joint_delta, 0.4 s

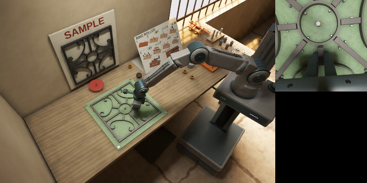R joints 51 65 14 68 -23 40 25, 549 -474 40, 10 -14 -99, -82 -57 0, 11. Torso joints 582. Base. Camera 1081 8 1134, -46 -40 -79, -66 75 0

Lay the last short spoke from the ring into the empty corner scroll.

R511515519479494528494489 B500500500
